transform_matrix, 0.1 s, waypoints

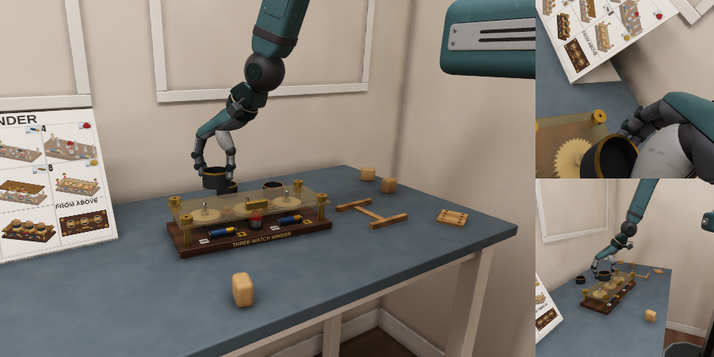R 557 314 149, -1 0 -100, 86 51 -1, 51, tips 15 12 125, 24 78 125, 6 78 125. Base. Camera -186 591 385, 84 -45 -31, -48 -88 1
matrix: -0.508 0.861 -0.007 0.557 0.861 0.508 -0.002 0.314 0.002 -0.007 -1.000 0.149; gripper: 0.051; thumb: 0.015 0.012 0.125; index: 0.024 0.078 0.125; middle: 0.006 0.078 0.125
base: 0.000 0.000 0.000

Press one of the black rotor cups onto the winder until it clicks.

matrix: -0.531 0.848 0.001 0.566 0.848 0.531 0.001 0.338 0.000 0.001 -1.000 0.119; gripper: 0.036; thumb: 0.018 0.052 0.113; index: 0.022 0.057 0.121; middle: 0.005 0.057 0.119
base: 0.000 0.000 0.001
